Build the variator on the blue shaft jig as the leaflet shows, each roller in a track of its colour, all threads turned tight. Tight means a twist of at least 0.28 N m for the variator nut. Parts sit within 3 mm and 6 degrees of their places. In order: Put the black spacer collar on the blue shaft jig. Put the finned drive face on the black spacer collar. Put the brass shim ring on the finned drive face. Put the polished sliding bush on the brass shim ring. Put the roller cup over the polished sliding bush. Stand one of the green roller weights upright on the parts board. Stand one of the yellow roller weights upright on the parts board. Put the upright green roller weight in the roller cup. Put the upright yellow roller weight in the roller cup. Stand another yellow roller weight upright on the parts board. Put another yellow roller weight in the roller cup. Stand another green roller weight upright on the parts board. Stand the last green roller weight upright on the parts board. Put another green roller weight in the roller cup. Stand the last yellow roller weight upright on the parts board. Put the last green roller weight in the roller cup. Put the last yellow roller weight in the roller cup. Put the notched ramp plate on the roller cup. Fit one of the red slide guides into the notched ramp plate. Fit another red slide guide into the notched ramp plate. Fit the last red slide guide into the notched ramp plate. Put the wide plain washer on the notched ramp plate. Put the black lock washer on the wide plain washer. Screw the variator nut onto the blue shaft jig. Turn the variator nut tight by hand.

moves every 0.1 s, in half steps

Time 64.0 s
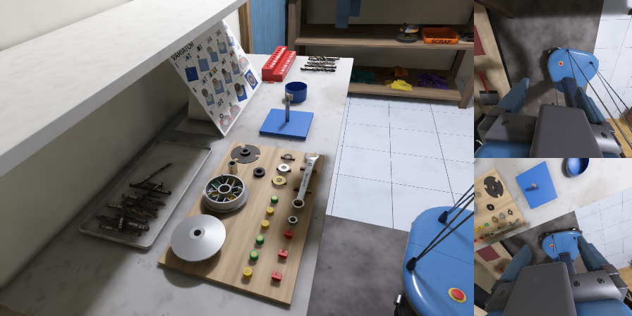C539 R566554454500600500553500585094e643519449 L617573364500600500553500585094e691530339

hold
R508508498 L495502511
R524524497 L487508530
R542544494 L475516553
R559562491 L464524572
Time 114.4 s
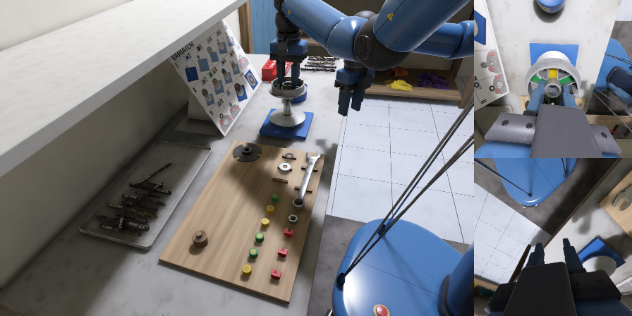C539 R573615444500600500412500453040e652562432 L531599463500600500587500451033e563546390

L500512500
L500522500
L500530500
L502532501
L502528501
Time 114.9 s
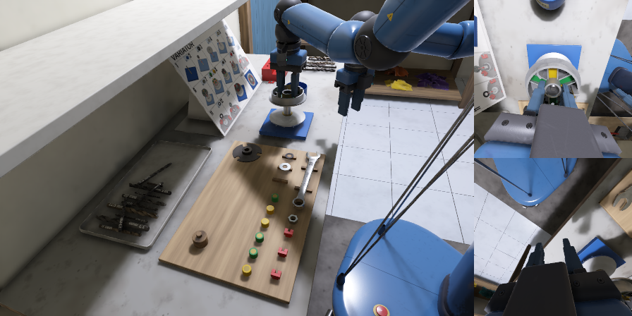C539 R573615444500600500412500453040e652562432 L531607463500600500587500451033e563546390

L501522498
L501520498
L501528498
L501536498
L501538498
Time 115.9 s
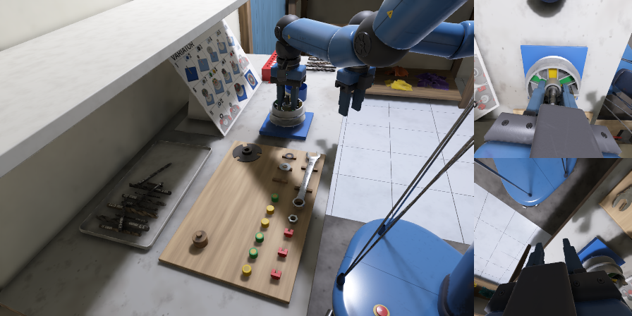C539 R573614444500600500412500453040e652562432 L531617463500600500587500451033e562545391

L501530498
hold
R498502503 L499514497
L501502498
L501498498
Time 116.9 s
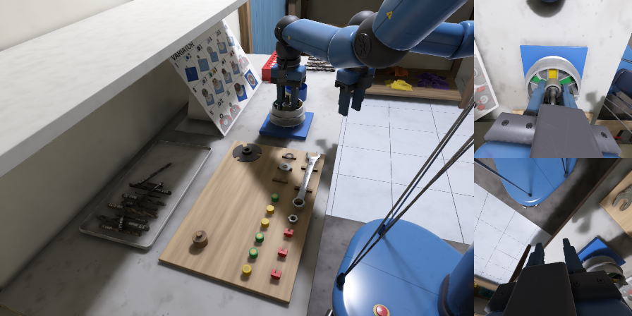C539 R573615444500600500412500453040e652562432 L531617463500600500587500451036e563546391

hold
L501496498
L501476498
L499456497500498500500
L497444483499488502500
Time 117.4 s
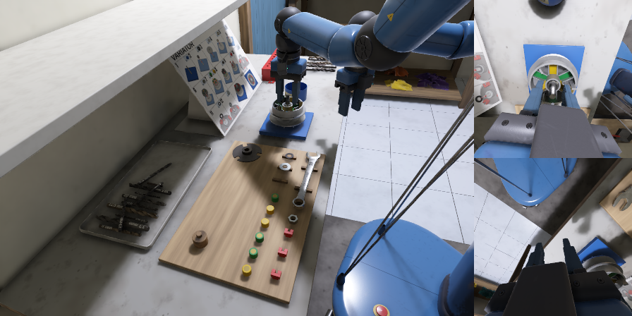C539 R573615444500600500412500453040e652562432 L531612463500600500587500451040e563546390

L492446466497474505500
L486472445495450511500
L482502426493430514500
L481518416495422516500
L480522415497422519500
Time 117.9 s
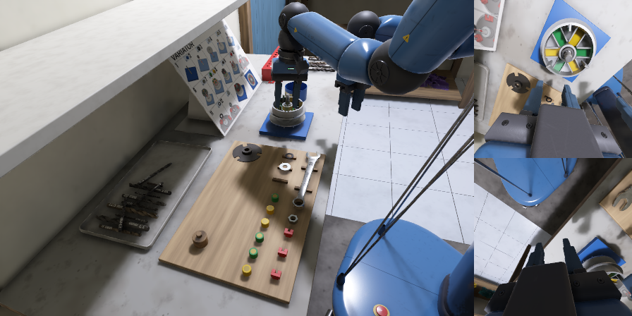C539 R573615444500600500412500453040e652562432 L526608444490599493599511506040e567553378

L478522414499424523500
L480520415502424523500
L480520415503424524500
L480522415505424525500
L481522413508424527500
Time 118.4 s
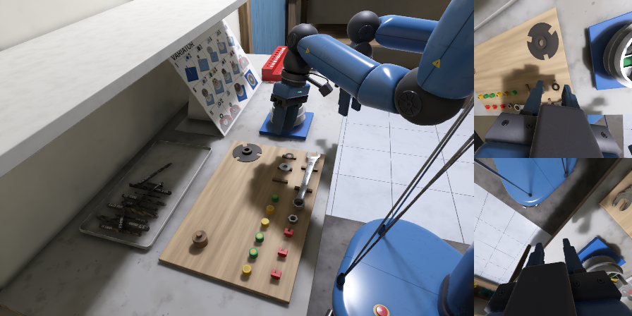C539 R573615444500600500412500453040e652562432 L521614421476596483565528570040e573559362

L481520413510426528500
L480520415512426529500
L481520416513428530500
L481520416514428533500
L480518415517430535500
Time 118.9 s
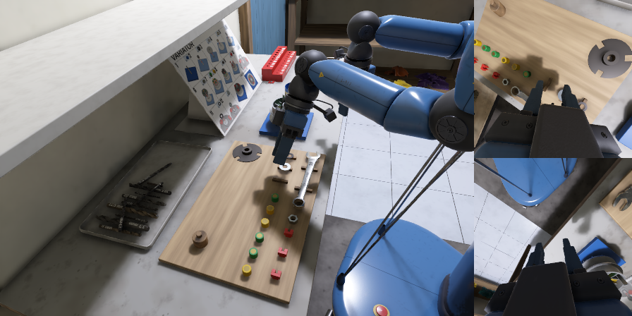C539 R573615444500600500412500453040e652562432 L515619397463589474496527596040e581562347

L480518415520432535500
L483518417522434536500
L486516433518446531500
L490512450513462523500
L494506470509476515500
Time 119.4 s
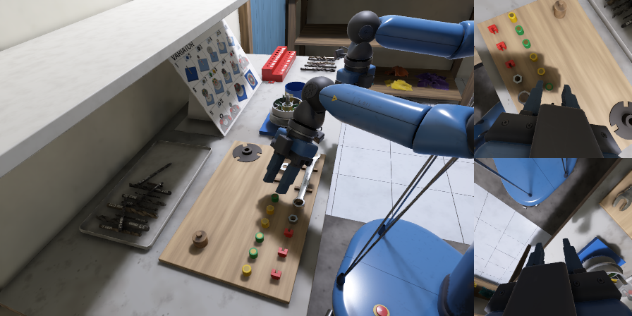C539 R573615444500600500412500453040e652562432 L512623379454583468446503584040e588562337

L497502483504486508500
L498502492502494504500
hold
hold
hold
L502512501
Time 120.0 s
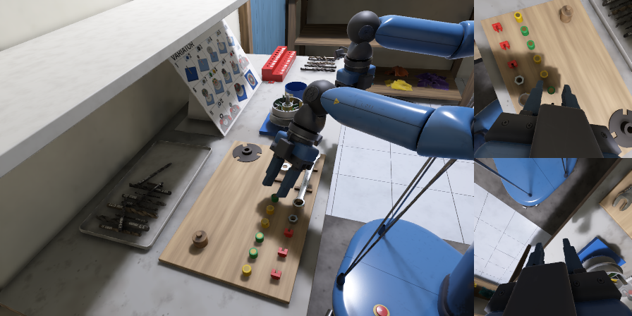C539 R573615444500600500412500453040e652562432 L511624377453582467442500582040e589562336

L503524499
L503528499
L500524500
L500514500
hold
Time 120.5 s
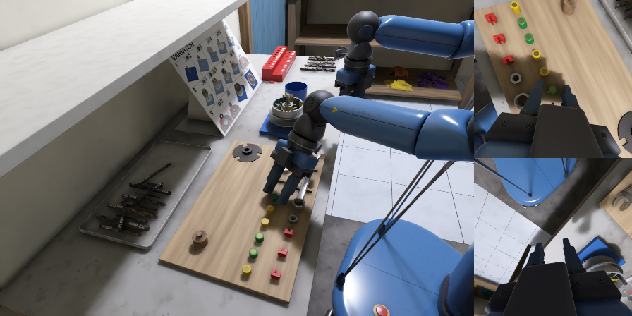C539 R573615444500600500412500453040e652562432 L511630377453582467442500582040e589562337

hold
hold
L500500500500500500474
hold
hold
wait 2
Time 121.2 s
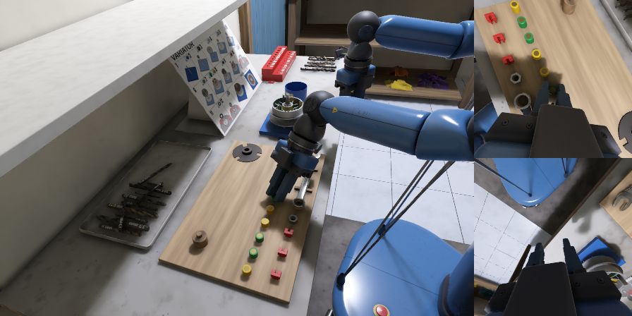C539 R573615444500600500412500453040e652562432 L511630377453582467442500582017e589562337

hold
L500490500
L500470500500500500496
L501462513508496496500
L503466535524490489500
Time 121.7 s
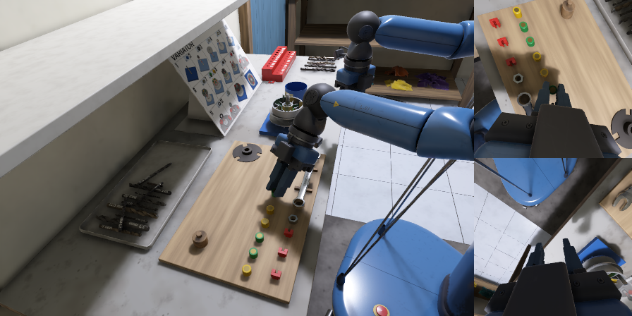C539 R573615444500600500412500453040e652562432 L512625378455583469442499581017e589562336

L504478560541484482500
L503494579553478475500
L504504589556474470500
L504504592555472467500
L507502591555472464500
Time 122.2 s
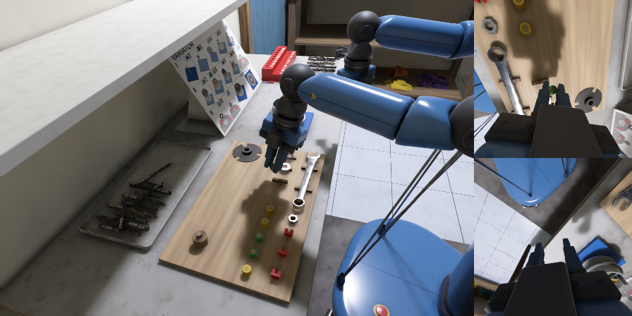C539 R573615444500600500412500453040e652562432 L513623399479598504423481561017e584562343

L507500591553472460500
L508500589550474457500
L508500587549474455500
L505508568542478458500
L505518539532484466500
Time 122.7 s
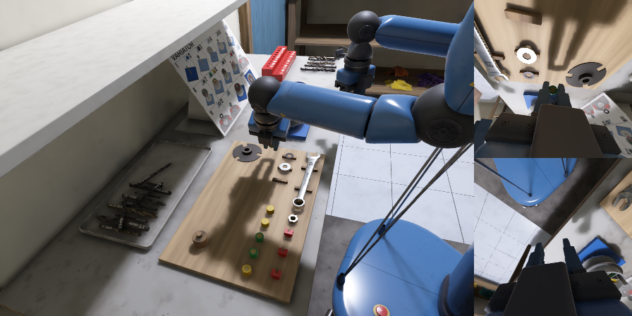C539 R573615444500600500412500453040e652562432 L514623422511588547406494533017e573561350

L503518517519490479500
L502508504508494491500
hold
hold
hold
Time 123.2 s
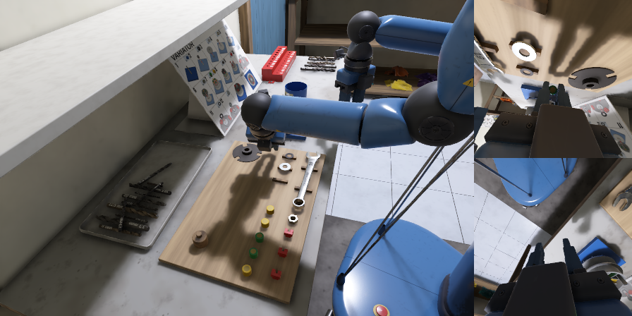C539 R573615444500600500412500453040e652562432 L515626424516582555404500528017e572561350

L500510500
L500520500
L500520500
L500514500
hold
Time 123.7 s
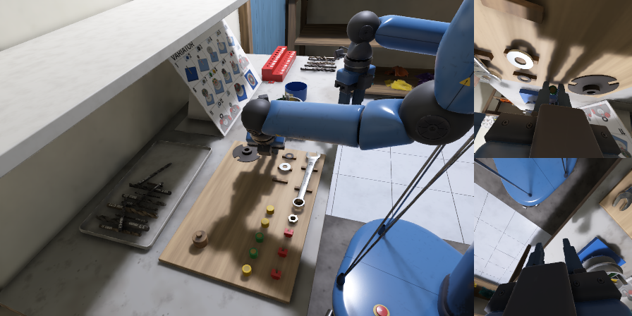C539 R573615444500600500412500453040e652562432 L515629424516582555404500528017e571561351

hold
hold
R500500500500500500487 L501500498500500500510
hold
hold
hold
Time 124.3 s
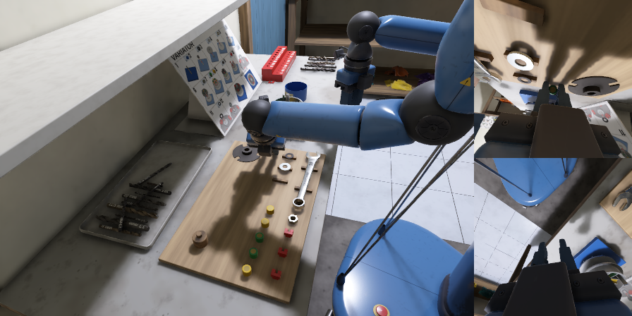C539 R573615444500600500412500453027e652562432 L515630424516582555404500528025e571561351

hold
hold
L499488494
L496468485
R492500497500496500500 L493460467491502506500
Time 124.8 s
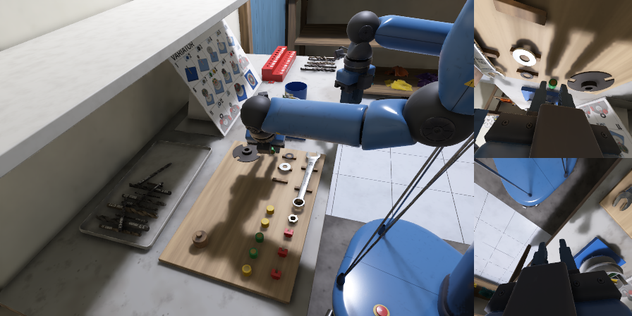C539 R573615444500600500412500453027e652562432 L514625422516582554404500528027e572561350

R477500492500490500500 L490464446477506516500
R453502481500482500500 L491480427463512526500
R428506471500472500500 L490500410451516535500
R411508468500464500500 L488510399442518536500
R407508467500462500500 L487510396439518534500
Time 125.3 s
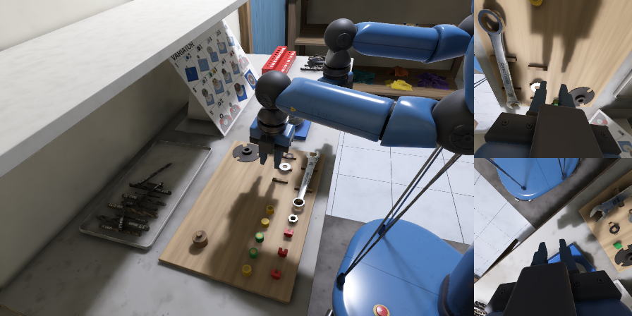C539 R556616438500600500426500433027e638562434 L511623399495599515410488543027e580562345

R405506466499462502500 L487506396437518533500
R405506466499462502500 L488504394436518532500
R405508466499462502500 L488502399438518529500
R406508464500462500500 L491500405441516524500
R409506467500462500500 L492498425452514519500
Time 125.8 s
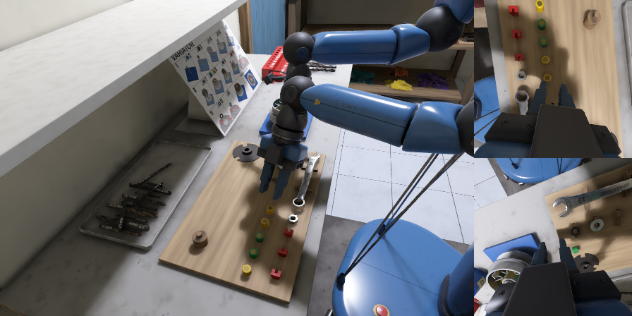C539 R530619428501600500455500411027e612557432 L509623372468588465421496561027e586562341

R416504471499466502500 L493498452468508512500
R434504476499474502500 L497500476481504507500
R459502485499484502500 L501500491
R481500492499492502500
hold
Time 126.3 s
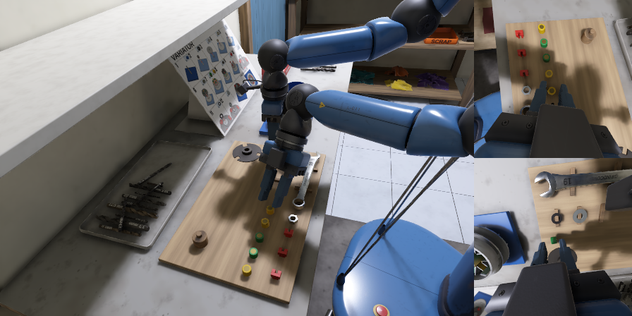C539 R517620423500600499472500404027e596549430 L508623367463582456423500564027e587562340

R500500500
hold
hold
R500522500 L500514500
R501540498 L499528502
R503540499 L502530501
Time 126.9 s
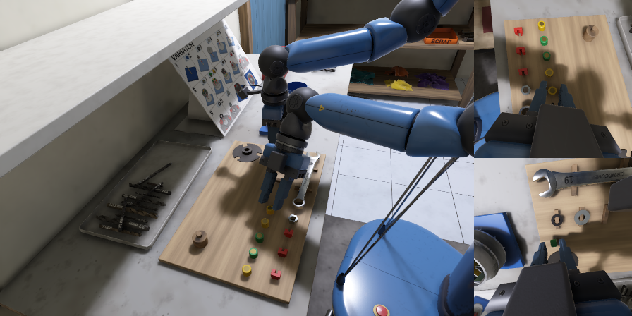C539 R517624423500600499471499404027e595549430 L508626367464582455423500564027e587562340

R500532500 L502524501
R500518500 L500514500
hold
hold
hold
hold
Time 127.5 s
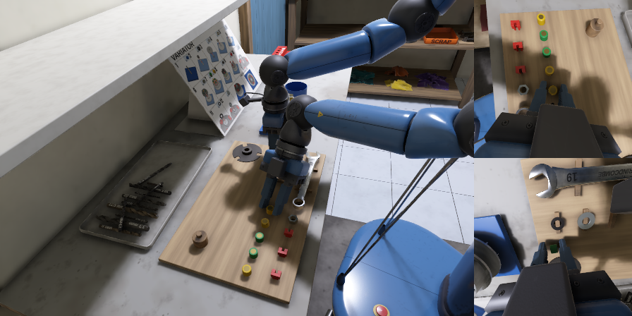C539 R517629423500600499471499404027e594548430 L508630367463582456423500564027e586562341

R500500500501500498485 L500500500500500500487
hold
hold
hold
hold
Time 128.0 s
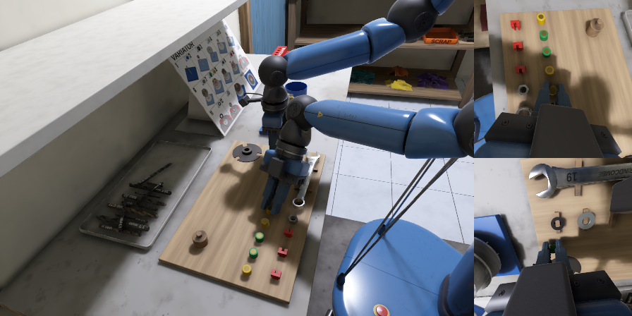C539 R517629423501600500471500404014e593548429 L508630367463582456423500564017e586562341

hold
R500496500 L500498500500500500496
R500480500500500500497
R501460503 L502496501
R503438514500504500500 L502480504503500499500
R507426529500508500500 L502466516508498498500
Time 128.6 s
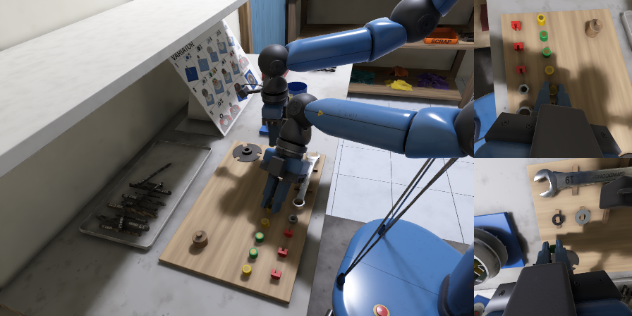C539 R517620424500600500470500404014e596550430 L508628368464582456423500564017e587562340

R514436555504516498500 L506476552529492488500
R515452579505526496500 L510492593552486479500
R517462590504530493500 L512498616563484474500
R518464593504528493500 L513498621565482471500
R518464593505528496500 L515496623565482466500
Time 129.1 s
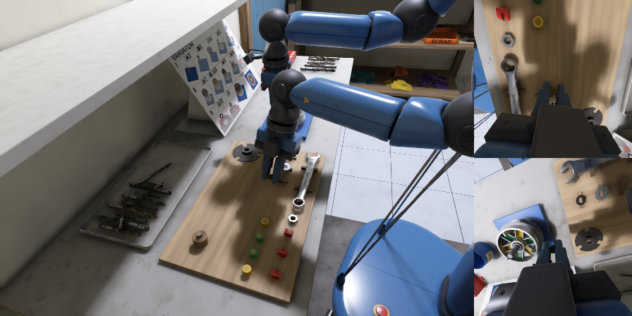C539 R521607445504600503450504413014e599551437 L511625392484598494415489551017e582562344

R519466591507528497500 L516494621565482464500
R519478587508532496500 L516490621563480463500
R516494580508534496500 L513490614559480462500
R511518553507526497500 L509504585551484467500
R505534525507518497500 L506518549539490473500
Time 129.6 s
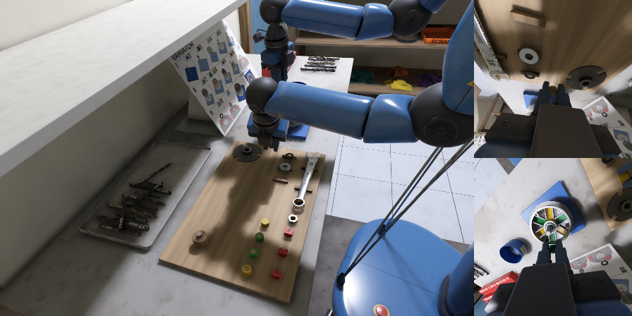C539 R525604466508599507428511431014e598550444 L514624422512588547405496531017e573561350

R501524506 L504514519522494485500
hold
hold
hold
R503516499500502500500 L502512501
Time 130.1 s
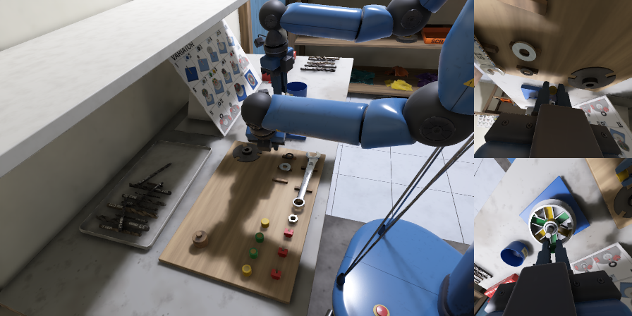C539 R526607467509599508426512434014e598550444 L515625424516582555404500528017e572561350

R503530502500504500500 L502522501
R503530502 L500520500
R502520501 L500514500
R501516498
R501512498
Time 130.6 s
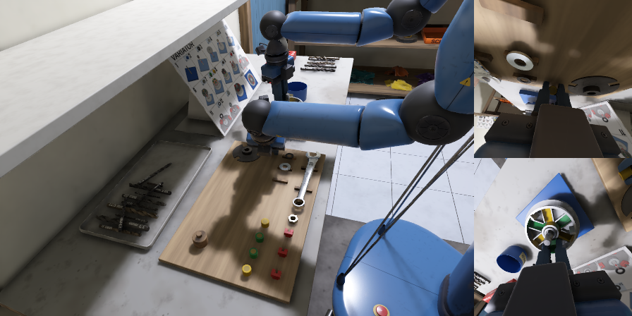C539 R526613467510599508425513435014e598550444 L515630424516582555404500528017e571561351

R500506500
hold
hold
hold
R500498500500500500503 L500500500500500500510
hold
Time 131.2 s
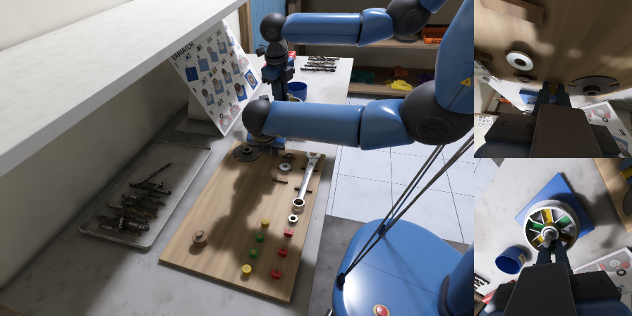C539 R526614467509599508425512435014e598550444 L515630424516582555404500528017e571561351

hold
hold
hold
hold
L498488492
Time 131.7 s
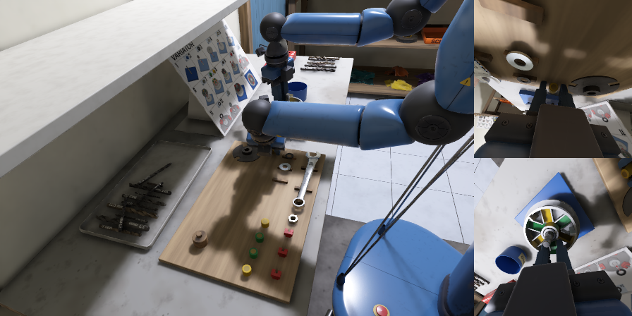C539 R526614467509599508425512435017e598550444 L515630424516582555404500528027e571561351

L495468482
L491466456486500503500
L488482420463502509500
R501492498 L485496396447502515500
R500480500 L483502388440500518500
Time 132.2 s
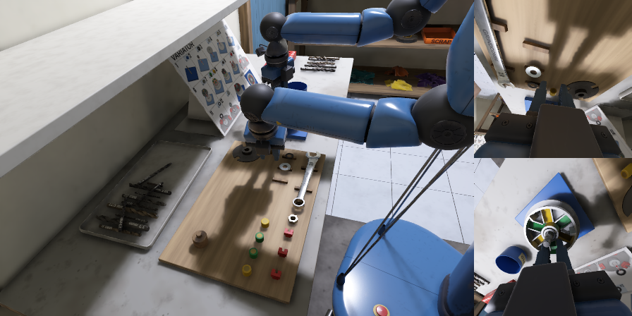C539 R526614467509599508425512435017e598550444 L512624408510593534404500529027e575562348

R499462497 L482504385437500519500
R499440494 L483504384436502520500
R493448471497492501500 L483500384436502520500
R480486436493476503500 L482496382436500520500
R471522414493464503500 L483496388440500518500
